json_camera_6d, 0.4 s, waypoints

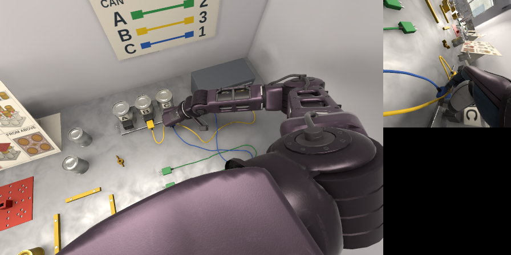R -81 -17 693, -14 11 98, -94 29 -17, 10, tips 11 23 104, 13 54 105, 6 38 53, -8 35 48, -18 35 43. Base. Head -26 65. Camera 676, 0 -42 -91
{"arm": {"position": [-0.081, -0.017, 0.693], "rotation": [0.304, 0.950, -0.067, -0.942, 0.290, -0.169], "gripper": 0.010, "thumb": [0.011, 0.023, 0.104], "index": [0.013, 0.054, 0.105], "middle": [0.006, 0.038, 0.053], "ring": [-0.008, 0.035, 0.048], "little": [-0.018, 0.035, 0.043]}, "base": [0.000, 0.000, 0.000], "head": [-0.449, 1.132]}

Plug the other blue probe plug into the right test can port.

{"arm": {"position": [-0.079, -0.020, 0.693], "rotation": [0.270, 0.960, -0.070, -0.953, 0.256, -0.164], "gripper": 0.000, "thumb": [0.018, 0.061, 0.084], "index": [0.021, 0.016, 0.083], "middle": [0.006, 0.038, 0.053], "ring": [-0.008, 0.035, 0.048], "little": [-0.018, 0.034, 0.043]}, "base": [0.000, 0.000, 0.000], "head": [-0.448, 1.131]}
